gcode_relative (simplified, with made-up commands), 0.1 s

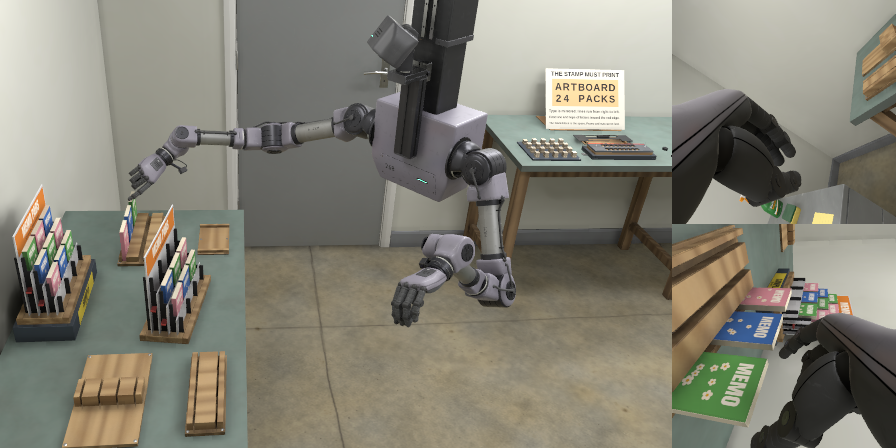R 559 -756 140, 63 -49 -61, 67 73 10, 57, tips 15 -3 124, 25 95 125, 5 43 74, -11 40 66, -27 37 59. L 539 355 228, 55 22 -80, -83 24 -51, 14, tips 15 -32 124, 22 -62 125, 5 -61 125, -12 -62 122, -31 -63 110. Base. Camera 1601 1037 1189, -66 -57 -50, -68 73 6

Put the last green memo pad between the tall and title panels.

T1 G91 G1 X0.0 Y0.0 Z0.0 A0.0 B0.0 C0.0 S57.2
T2 G91 G1 X0.0 Y0.0 Z0.0 A0.0 B0.0 C0.0 S14.6
